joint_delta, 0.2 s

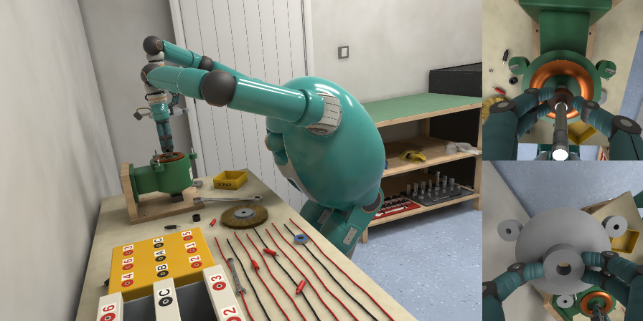R joints 143 73 -85 85 116 -108 -105, 513 -240 1108, 0 -1 -100, -88 48 0, 38, tips 0 -28 130, 12 28 131, -12 27 131. L joints 135 40 -80 74 -70 97 -25, 539 8 1011, -1 0 -100, 1 -100 0, 22, tips 0 20 144, 12 -18 146, -12 -21 146. Torso joints 376. Base. Camera 577 1176 1282, -23 -93 -29, -96 27 -12

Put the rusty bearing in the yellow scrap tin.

R501501501501501499501486t500517491i500485494m500486494 L503501502502503504501485t500465480i500528486m500530486 B500500500
